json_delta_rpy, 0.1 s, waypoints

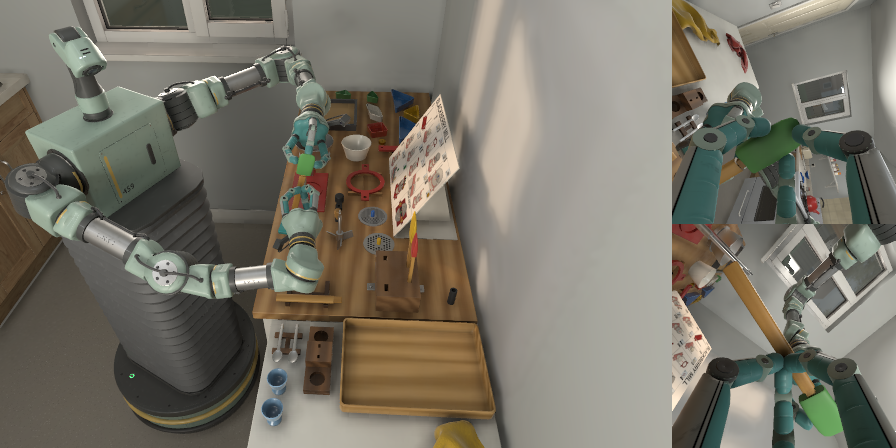R 514 150 268, -53 83 16, -16 -28 95, 0, tips 0 -9 143, 7 4 142, -7 3 141. L 529 156 368, 47 -88 -9, 25 3 97, 30, tips 0 18 144, 24 -10 146, -24 -10 146. Base. Camera 1027 -570 959, -37 64 -67, 87 50 0

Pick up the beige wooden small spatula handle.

{"right": {"position": {"x": -0.1, "y": 0.0, "z": 0.3}, "rotation": {"roll": -0.1, "pitch": 0.1, "yaw": 0.0}, "grip": 0.10, "thumb": {"thumb_x": 0.0, "thumb_y": -7.3, "thumb_z": 3.7}, "index": {"index_x": 7.7, "index_y": 4.0, "index_z": 5.3}, "middle": {"middle_x": -7.5, "middle_y": 5.7, "middle_z": 5.9}}, "left": {"position": {"x": 0.0, "y": 0.4, "z": 0.5}, "rotation": {"roll": 0.1, "pitch": -0.1, "yaw": 0.3}, "grip": 0.11, "thumb": {"thumb_x": 0.0, "thumb_y": -0.6, "thumb_z": -0.2}, "index": {"index_x": -8.8, "index_y": 1.1, "index_z": -2.9}, "middle": {"middle_x": 9.5, "middle_y": 1.6, "middle_z": -3.0}}, "base": {"forward": 0.0, "left": -0.2, "turn_left": 0.0}}
